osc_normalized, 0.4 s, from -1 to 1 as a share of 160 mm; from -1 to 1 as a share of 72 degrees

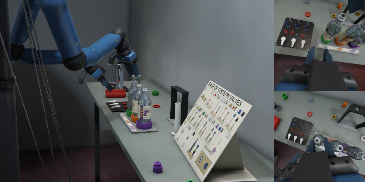R 509 146 1058, 43 24 -87, 49 -87 0, 32. L 397 216 972, 66 -3 -75, -2 -100 2, 32. Base. Camera 49 -1604 1383, 26 94 -23, 97 -26 2

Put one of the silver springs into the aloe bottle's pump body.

[-0.054, -0.523, 0.092, -0.014, 0.037, -0.092, 0.31, 0.385, 0.395, -0.118, -0.003, 0.081, 0.067, 0.40, 0.000, 0.000, 0.000]
